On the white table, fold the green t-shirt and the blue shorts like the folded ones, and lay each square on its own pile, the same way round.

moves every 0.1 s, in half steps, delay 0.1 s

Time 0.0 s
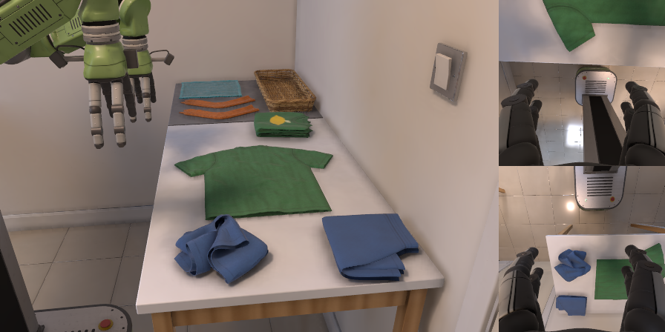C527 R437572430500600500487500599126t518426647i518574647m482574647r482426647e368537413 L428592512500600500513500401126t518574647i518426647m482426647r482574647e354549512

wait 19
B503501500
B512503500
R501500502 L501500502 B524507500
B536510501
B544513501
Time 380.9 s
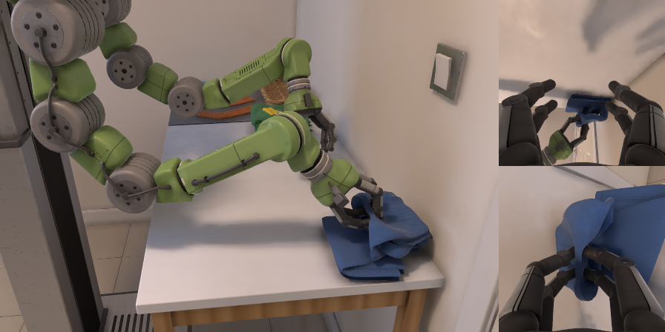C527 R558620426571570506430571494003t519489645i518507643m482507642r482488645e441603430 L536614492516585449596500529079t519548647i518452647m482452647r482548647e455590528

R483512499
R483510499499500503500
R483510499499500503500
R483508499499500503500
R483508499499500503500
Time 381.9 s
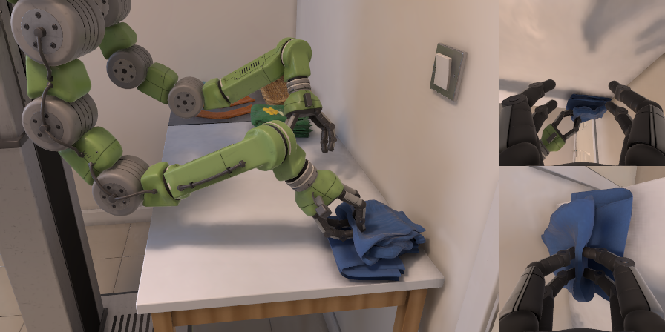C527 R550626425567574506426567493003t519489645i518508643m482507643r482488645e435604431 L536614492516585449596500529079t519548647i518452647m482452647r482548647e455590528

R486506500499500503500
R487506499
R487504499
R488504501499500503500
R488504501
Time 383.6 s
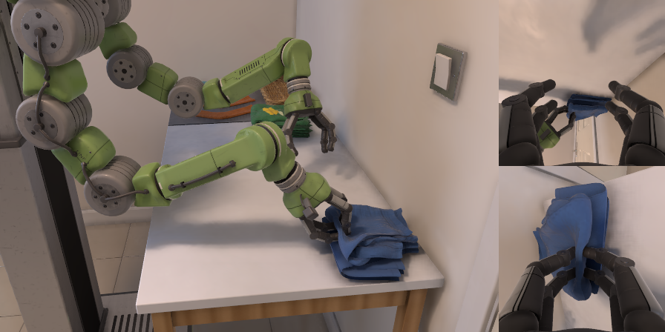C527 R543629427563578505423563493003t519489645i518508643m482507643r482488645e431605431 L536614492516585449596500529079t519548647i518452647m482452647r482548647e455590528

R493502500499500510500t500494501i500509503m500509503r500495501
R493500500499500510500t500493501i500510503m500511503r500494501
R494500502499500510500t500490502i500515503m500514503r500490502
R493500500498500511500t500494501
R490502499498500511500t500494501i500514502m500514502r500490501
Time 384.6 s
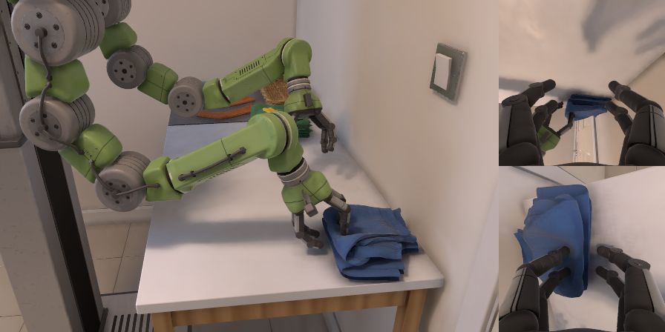C527 R538630427547588504412547493041t519474647i518530647m482530647r482473647e437602431 L536614492516585449596500529079t519548647i518452647m482452647r482548647e455590528

Rr500496500
Rr500499500
hold
hold
R498488501499500503500t500494499i500506500m500506500r500495499
R500478500t500492500i500508500m500508500r500492499
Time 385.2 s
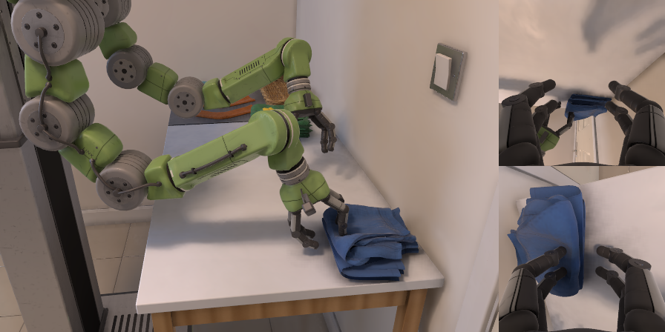C527 R537631427544590504411544492044t519470647i518530646m482530646r482467647e437602431 L536614492516585449596500529079t519548647i518452647m482452647r482548647e455590528

R503472501501500504500r500493500
R503470501499500506500r500497500
R506466501499498506500r500500501
R509466499500500507500r500501500
R513464494499500510500
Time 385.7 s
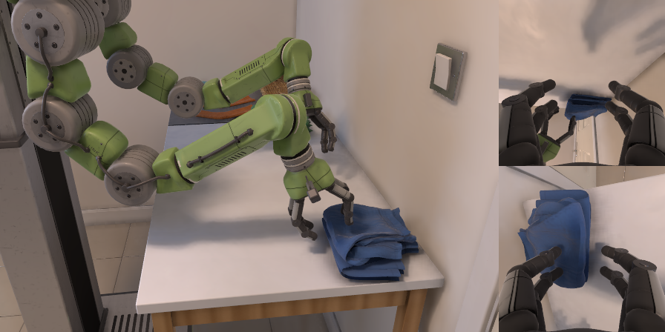C527 R538623426540592504409540492060t519462647i518538646m482537646r482461646e445597430 L536614492516585449596500529079t519548647i518452647m482452647r482548647e455590528

R516464487499500510500r500501500
R519466485499500510500
R521470484499500510500
R522472483498500511500
R522478483498500511500
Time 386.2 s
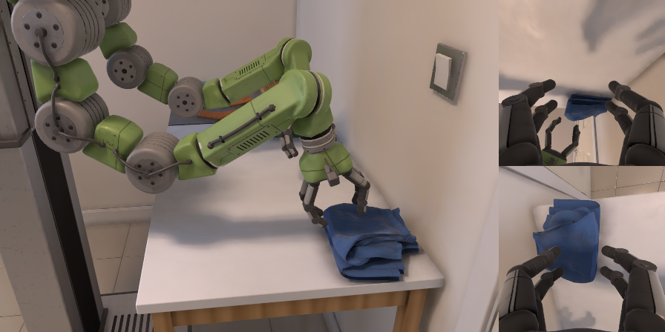C527 R543614423530595503405530492060t519462647i518538646m482538646r482462646e457588428 L536614492516585449596500529079t519548647i518452647m482452647r482548647e455590528

R523482484498500508500
R522486486498500508500
R520488487498500508500
R517490489500500507500
R507494493
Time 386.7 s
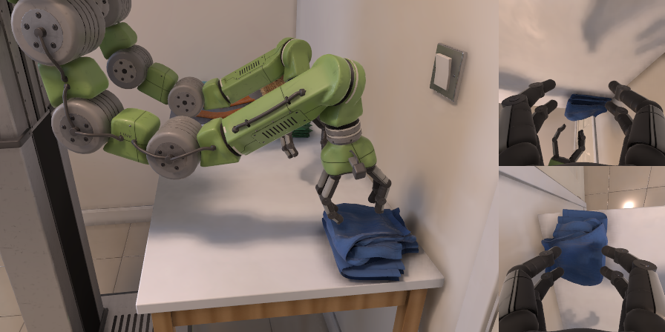C527 R549611419522598502403522491060t519462647i518538646m482538646r482462646e466581427 L536614492516585449596500529079t519548647i518452647m482452647r482548647e455590528

hold
hold
hold
R502506503499498503500t500505500i500495500m500495500r500505500
R509516506497496507500t500508499i500489499m500489499r500511499
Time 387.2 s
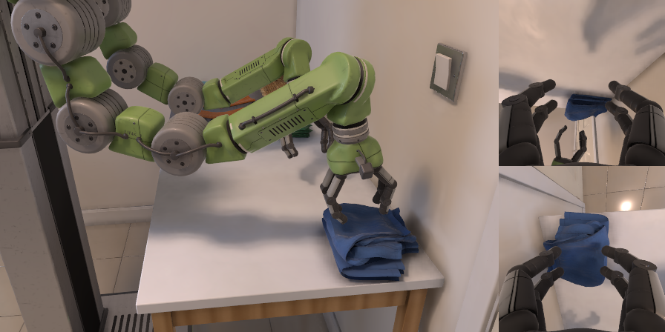C527 R550610418520598502402520491060t519462647i518538646m482538646r482462646e468580426 L536614492516585449596500529079t519548647i518452647m482452647r482548647e455590528

R512522507497496507500t500502500i500498500m500498500r500502500
R511526505498496508500t500505499i500494499m500494499r500506499
R506530501499496510500t500499501i500502501m500502501r500498501
R504528499498494508500
R503524498498494508500
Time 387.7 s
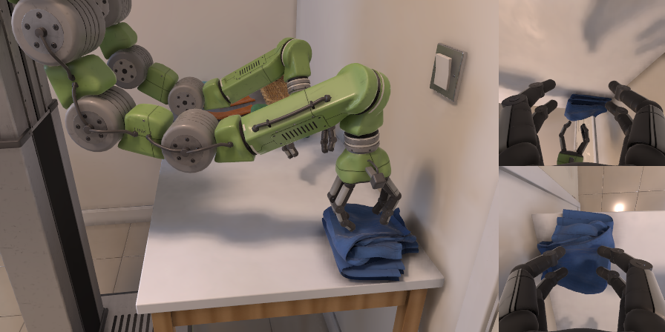C527 R553618418511599501402512487047t519468647i518531646m482531646r482468646e473578426 L536614492516585449596500529079t519548647i518452647m482452647r482548647e455590528

R502518496498496508500m500501500r500499500
R499510498
R497502499
Rt500500499
hold
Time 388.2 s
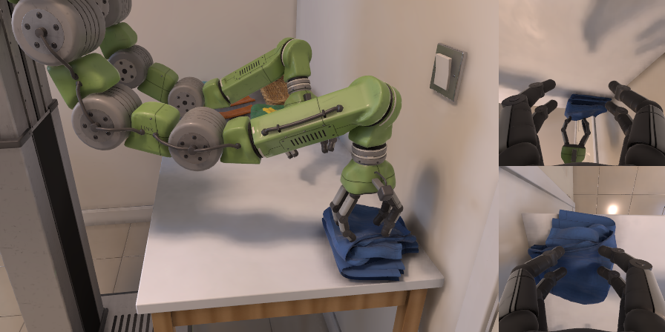C527 R554622418507600501401507484050t519467647i518533647m482533647r482467647e475578426 L536614492516585449596500529079t519548647i518452647m482452647r482548647e455590528

hold
R498504501
R499508498
R498508497
R498508497
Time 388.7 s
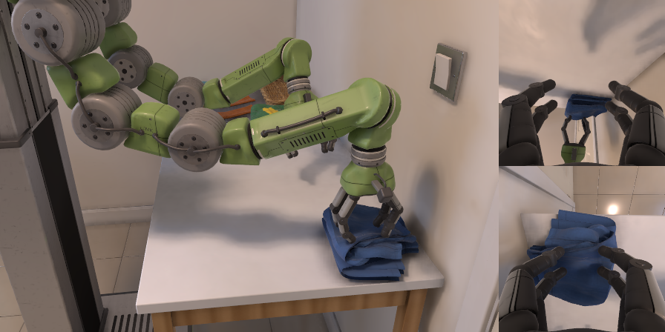C527 R554623418507600501401507484050t519467646i518533647m482533647r482467647e475578426 L536614492516585449596500529079t519548647i518452647m482452647r482548647e455590528

R498508497
R498508497
R499510498
R499510498
R498508497
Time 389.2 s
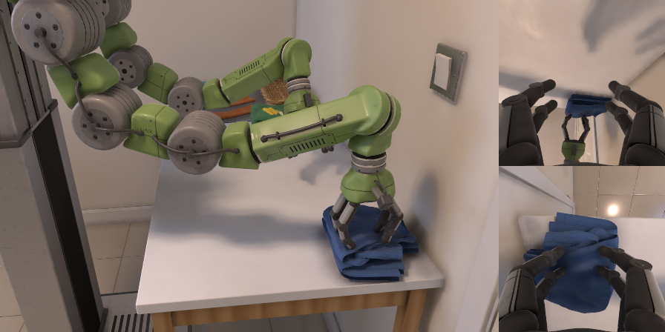C527 R554626416507600501401507484050t519467646i518533647m482533647r482467647e475579426 L536614492516585449596500529079t519548647i518452647m482452647r482548647e455590528

R499508496i500501500
R499510496
R498512497
R497514495
R498516494i500503501
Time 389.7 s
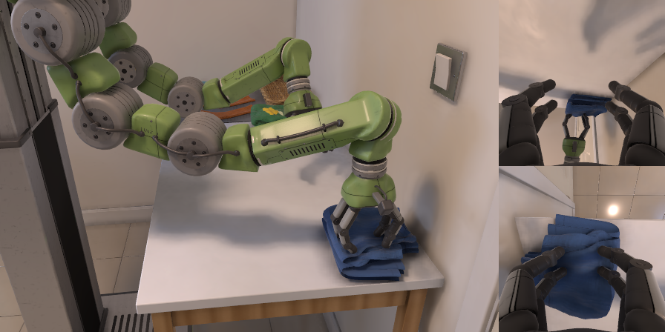C527 R554628416507600501401507484049t519467646i518531646m482533646r482467647e475580425 L536614492516585449596500529079t519548647i518452647m482452647r482548647e455590528

R498498501m500501500
hold
Ri500503501
Ri500503501
hold
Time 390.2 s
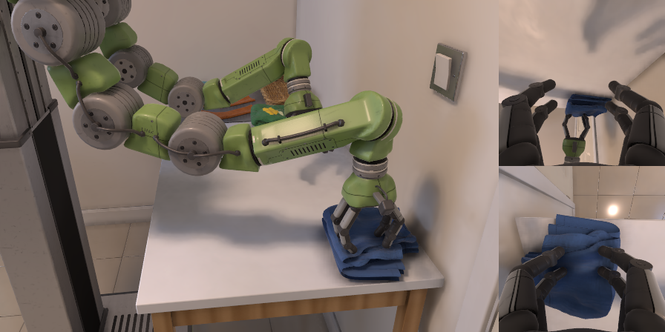C527 R555627416507600501401507485050t519467646i518533646m482533646r482467647e475580425 L536614492516585449596500529079t519548647i518452647m482452647r482548647e455590528

hold
hold
Rm500500501
hold
Ri500503501
Rm500499500r500499500
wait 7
Ri500504500
Rm500500499
hold
hold
R496490501502500499500i500503501
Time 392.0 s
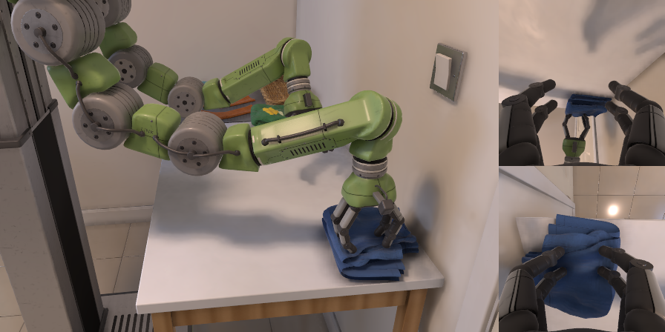C527 R554627416507600501401507484051t519467646i518533646m482533646r482467646e475580425 L536614492516585449596500529079t519548647i518452647m482452647r482548647e455590528

R494478502
R494472502501502497500
R496468505499504496500i500501500
R493472514501504497500i500498499
R491476526501504497500
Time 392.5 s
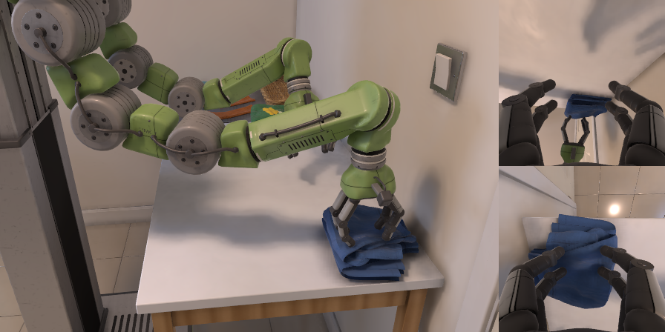C527 R554621417509600501401509486053t519467646i518536647m482533646r482467646e474579426 L536614492516585449596500529079t519548647i518452647m482452647r482548647e455590528

R489480538i500498500m500500501
R488486547502504499500
R491492547
R493500543500502500500
R494502538498502501500
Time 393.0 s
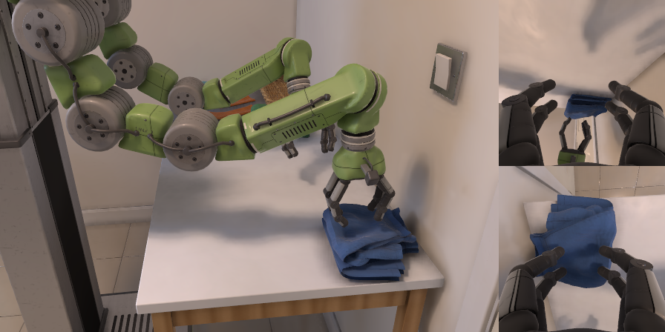C527 R552618427511599502401511490051t519467646i518534647m482533647r482467646e471580431 L536614492516585449596500529079t519548647i518452647m482452647r482548647e455590528

R492504534499502503500
R494506531
R494506523
R496504515
hold
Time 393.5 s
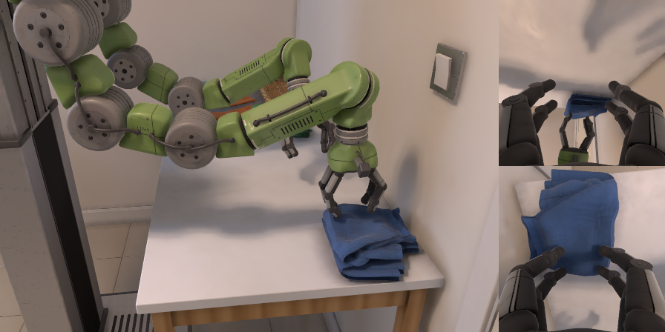C527 R550620435509600501401509491051t519467646i518533647m482533647r482467646e471581434 L536614492516585449596500529079t519548647i518452647m482452647r482548647e455590528

hold
hold
R497500499499502503500
R498506501500502507500
R499508503500502507500
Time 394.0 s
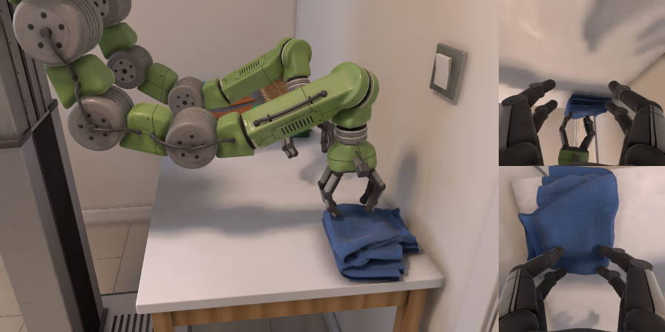C527 R550621436507600501401507491051t519467646i518533647m482533647r482467646e472580434 L536614492516585449596500529079t519548647i518452647m482452647r482548647e455590528

R501508502
R498510501
R498508501500500500500
R498508501
R498510501
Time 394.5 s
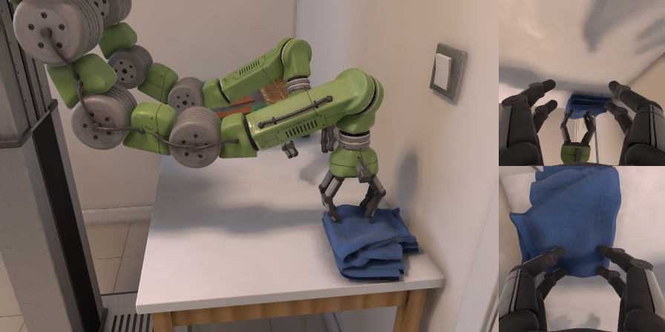C527 R551624436505600501400505492051t519467646i518533647m482533647r482467646e473580434 L536614492516585449596500529079t519548647i518452647m482452647r482548647e455590528

R498510501
R498510501
R498510501
R498510501
R498510501
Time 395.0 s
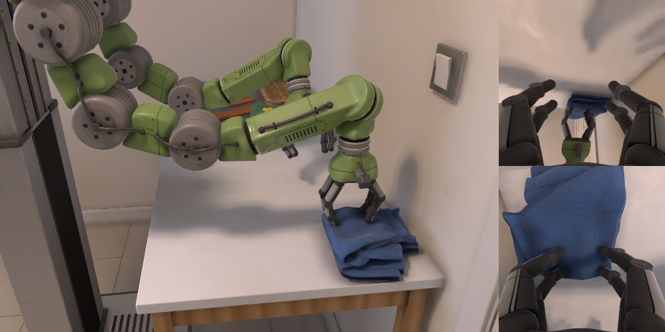C527 R551627436505600501400505492051t519467646i518533647m482533647r482467646e473581434 L536614492516585449596500529079t519548647i518452647m482452647r482548647e455590528

R497512499
R497512499
R497516499
R496518501m500501500
R496522501
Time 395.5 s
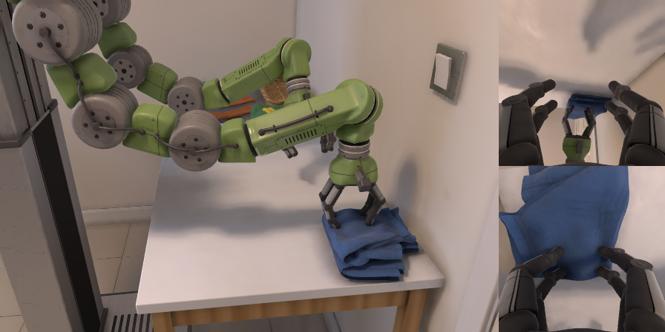C527 R551628436505600501400505492050t519467646i518532646m482532646r482467646e473582434 L536614492516585449596500529079t519548647i518452647m482452647r482548647e455590528

R498500501
Rm500502501
Rm500503501
hold
hold
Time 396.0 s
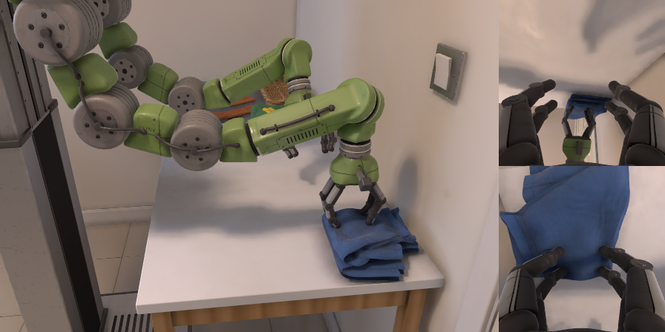C527 R551628436504600501400504492051t519467646i518533646m482533646r482467646e473582434 L536614492516585449596500529079t519548647i518452647m482452647r482548647e455590528

hold
R496492501501500497500
R494482499499500496500
R496476498499500496500m500501501
R499470498500498493500
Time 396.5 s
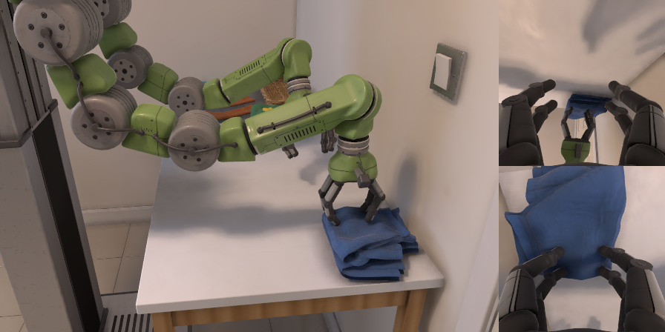C527 R551625436506600501401506492051t519467646i518533647m482534647r482467646e472582434 L536614492516585449596500529079t519548647i518452647m482452647r482548647e455590528

R504470495500498493500m500499500
R509474489500500493500
R519478482502500492500
R526484478502500492500
R528490477500500493500
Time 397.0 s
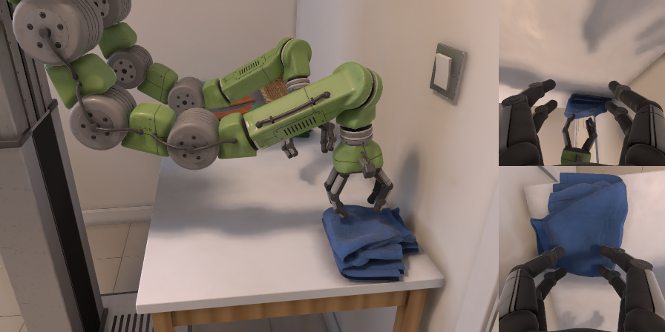C527 R555619433513599501401513491051t519467646i518533647m482534647r482467646e472580433 L536614492516585449596500529079t519548647i518452647m482452647r482548647e455590528

R526494478
R524498482499500496500
R521500484
R519502485
R516502487501500497500
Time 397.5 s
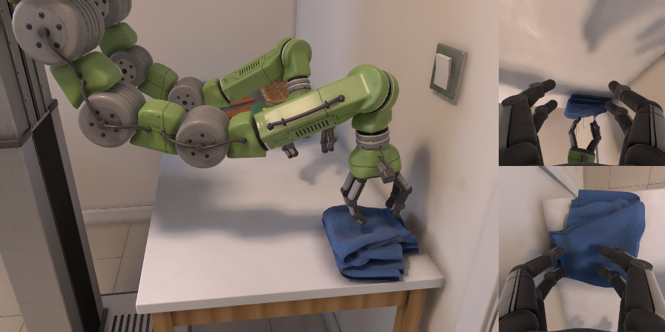C527 R562618427517599501402517491051t519467646i518533647m482534647r482467646e477578430 L536614492516585449596500529079t519548647i518452647m482452647r482548647e455590528

hold
R499498498
hold
hold
R504502502t500502500i500497500m500497500r500503500
R508506502498502501500t500508500i500491500m500491500r500508500
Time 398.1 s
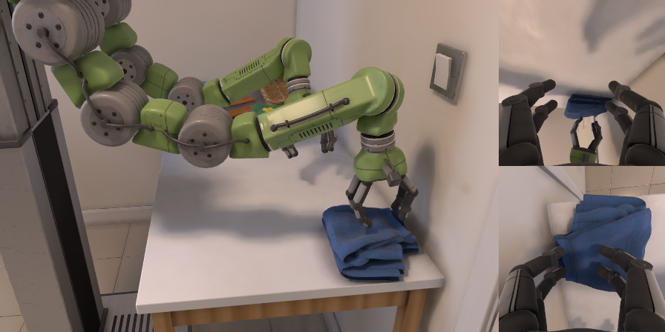C527 R564619426518598502402518491051t519467646i518533647m482534647r482467646e478577429 L536614492516585449596500529079t519548647i518452647m482452647r482548647e455590528

R510508501499502503500t500503500i500498499m500498499r500501500
R513510501499500503500t500508498i500487497m500487497r500513497
R513512501t500501500i500498500m500497500r500502500
R508512502499500503500t500504501i500496501m500496501r500504501
R506512501t500502501i500499501m500499501r500502501
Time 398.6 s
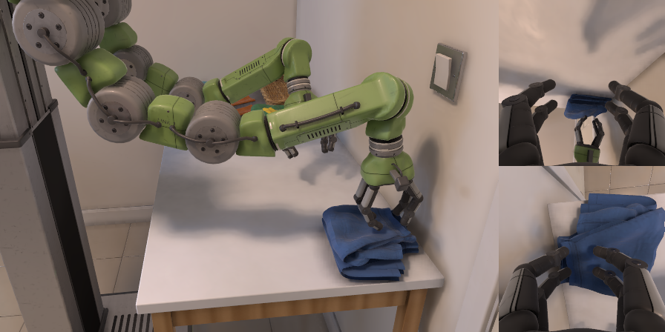C527 R568622426515599501402515491034t519474646i518524646m482524646r482476646e483575429 L536614492516585449596500529079t519548647i518452647m482452647r482548647e455590528

R506510501t500504500
Rt500510497i500485495m500484495r500515495
Rt500502500i500499500m500499500r500501500
R497498499500500500500t500504500i500494499m500494499r500506499
Rt500496501i500506502m500507502r500494502
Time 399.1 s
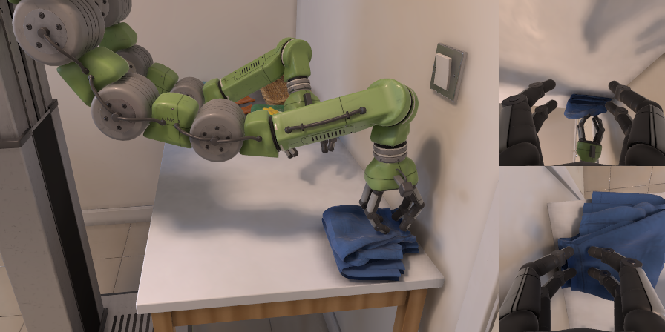C527 R569624426514599501401514492020t519481645i518517645m482516645r482483645e484574429 L536614492516585449596500529079t519548647i518452647m482452647r482548647e454590528

Rt500497501
R498498501
R501502502501500502500
R501506502499500503500
R503508501499500503500
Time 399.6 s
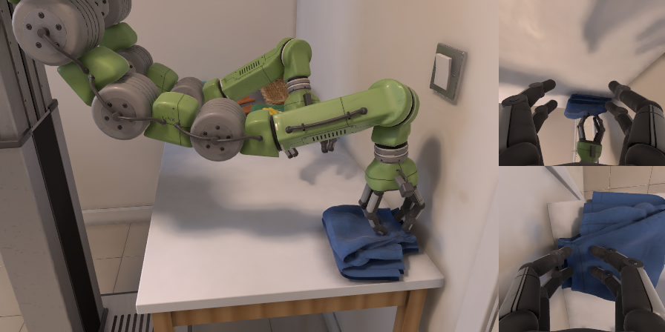C527 R569625426513599501401513492028t519478647i518521646m482522646r482479646e485574429 L536614492516585449596500529079t519548647i518452647m482452647r482548647e455590528

R504508502
R503508501
R501508502
R502508503
R504510502i500500501
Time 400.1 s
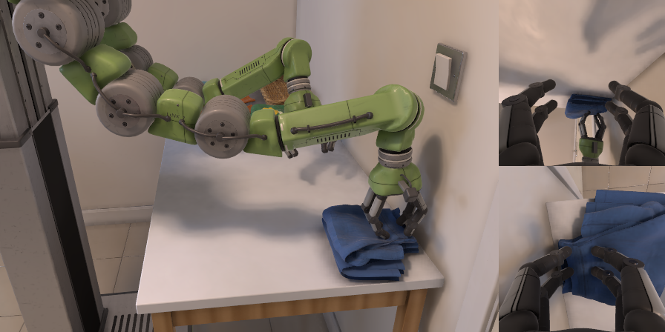C527 R571627426512599501401512492028t519478647i518522646m482522646r482478646e486573429 L536614492516585449596500529079t519548647i518452647m482452647r482548647e454590528

R503510501
R501514502
R500518500
R500498500m500498501
hold
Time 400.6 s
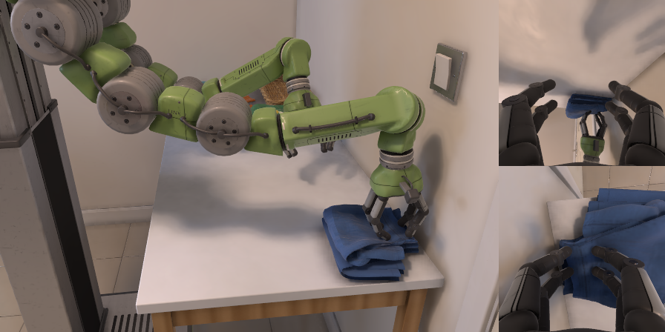C527 R571628426512599501401512492028t519478647i518522646m482523646r482478646e487571429 L536614492516585449596500529079t519548647i518452647m482452647r482548647e455590528

R500504500
Rm500498500
hold
hold
R498494501501500497500m500498499
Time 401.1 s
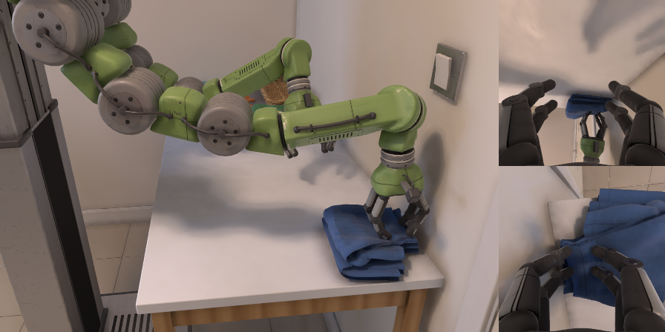C527 R572627426512599501401512492028t519478647i518522647m482523647r482478646e487572429 L536614492516585449596500529079t519548647i518452647m482452647r482548647e455590528

R497484502m500498499
R496476501499498496500
R496468501t500498500i500503500m500502500r500497501
R493466500501500494500t500496500i500504500m500505500r500495501
R491466501501500494500t500498500i500502499m500504500r500497500
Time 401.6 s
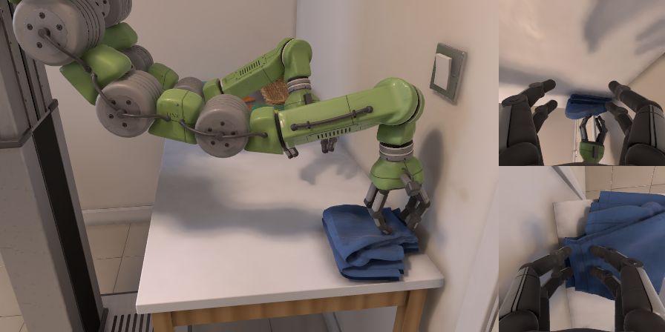C527 R572622426515599501402515491030t519477647i518523647m482522646r482477647e485573429 L536614492516585449596500529079t519548647i518452647m482452647r482548647e454590528

R486466500500500493500t500494500i500506500m500508500r500493500
R481464501502500492500t500498500i500502500m500503500r500498500
R474466498502500492500t500493500i500507500m500507500r500493500
R470466498501500490500t500498500i500503500m500502500r500498500
R468470499501500490500t500493500i500507500m500507500r500493500
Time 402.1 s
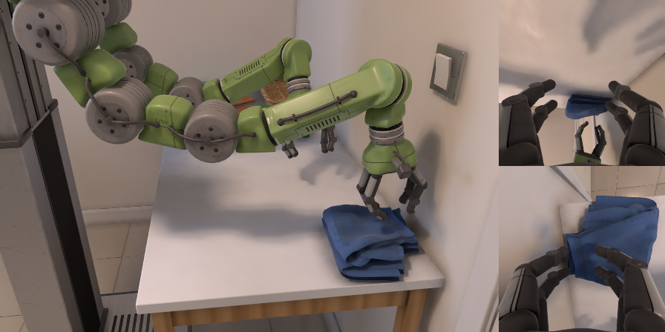C527 R568614426522598502403522491041t519471647i518528647m482528647r482472647e480575429 L536614492516585449596500529079t519548647i518452647m482452647r482548647e455590528

R470472498500500493500t500498500i500502500m500502500r500498500
R472474497500500493500t500493500i500507500m500507500r500493500
R472478497500500493500t500498500i500503500m500502500r500498500
R473480499501500494500t500493500i500508500m500507500r500493500
R474482498501500494500t500498500i500502500m500502500r500498500
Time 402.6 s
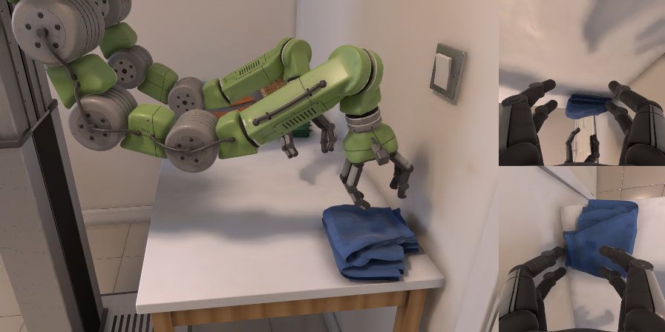C527 R560606425531595502405531491056t519464647i518536647m482535647r482465647e470581429 L536614492516585449596500529079t519548647i518452647m482452647r482548647e455590528

R477484498501500494500t500493500i500507500m500507500r500493500
R478488500t500490500i500511500m500511500r500489500
R486492500501500497500t500486500i500515500m500515500r500485500
hold
hold
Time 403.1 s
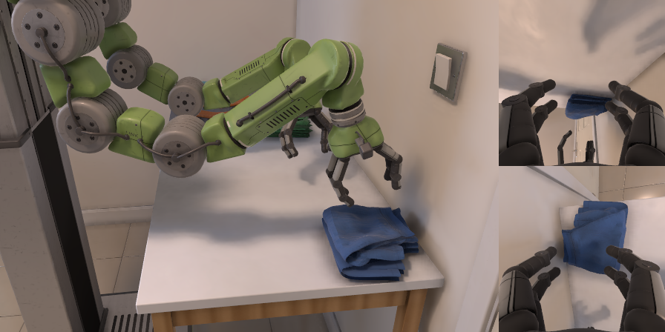C527 R555603425535594503407535492084t519450647i518550647m482549647r482451647e466583428 L536614492516585449596500529079t519548647i518452647m482452647r482548647e455590528

hold
hold
hold
R498496501 L498496501
R498486501e503486501 L498486501e503486501
R498472501e503470501 L498472501e502472499
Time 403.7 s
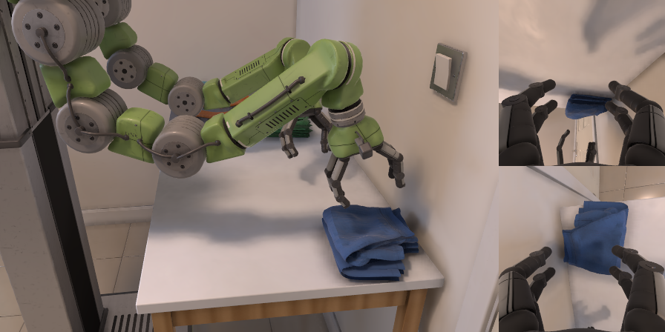C527 R555603425535594503407535492091t519447647i518553647m482553647r482447647e467582428 L536614492516585449596500529079t519548647i518452647m482452647r482548647e455590528

R497460502e503460501 L496460501e502460499
R496450501e506454501 L496450501e503456501
R496444501e507450500 L498444501e506452501
R498448501e506452501 L498448501e504452499
R498454501e504454499 L498456501e503454501
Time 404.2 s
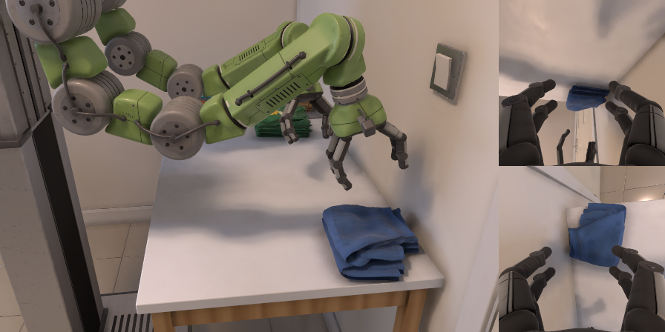C527 R555590425535594503407535492091t519447647i518553647m482553647r482447647e467569428 L536601492516585449596500529079t519548647i518452647m482452647r482548647e455577528

R498456501e503454501 L498458501e503456501
R498456501e503456501 L498458501e502456499
R497454502e503456501 L496456501e500456500
R496456501e503456501 L496456501e500456500
R497454499e504454499 L498452501e503454501
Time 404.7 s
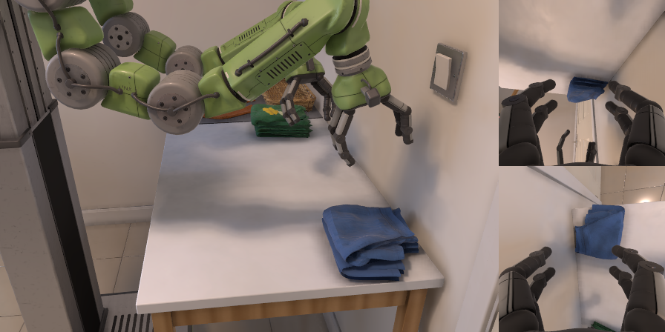C527 R555580425535594503407535492091t519447647i518553647m482553647r482447647e467559428 L536591492516585449596500529079t519548647i518452647m482452647r482548647e455568528

R498454501e504456499 L498456501e503454501
R498458501e503458501 L498460501e500456500
R497470502e500464500 L497470502e498462501
R496484501e500478500 L497482502e500478500
hold
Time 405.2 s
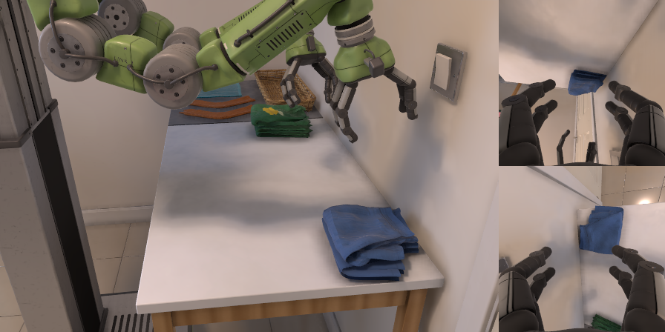C527 R555569425535594503407535492091t519447647i518553647m482553647r482447647e467548428 L536580492516585449596500529079t519548647i518452647m482452647r482548647e455556528

R498498501
hold
hold
hold
R483498499t500495500i500505500m500505500r500495500 L487498502500502500500t500506500i500494500m500495500r500506500
